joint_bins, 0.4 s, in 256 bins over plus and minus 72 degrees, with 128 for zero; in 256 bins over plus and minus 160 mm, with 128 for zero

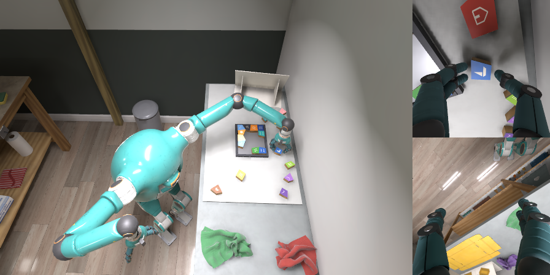R joints 155 106 -88 118 126 -115 -39, 333 -341 260, 0 0 -100, 0 100 0, 126, tips 0 -75 146, 12 74 147, -12 74 147. L joints 124 97 -111 72 -69 80 7, 503 570 46, 0 0 -100, 98 19 0, 48, tips 0 33 145, 12 -32 147, -12 -32 147. Torso joints 390. Base. Camera 756 -408 1412, -39 46 -80, 78 62 -2

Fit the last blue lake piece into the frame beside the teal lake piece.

128 128 128 128 128 128 128 255 128 128 128 128 128 128 128 128 128 126 128 128 128 129 126 128 73 128 124 128 128 133 128 128 132 128 128 128 128 128
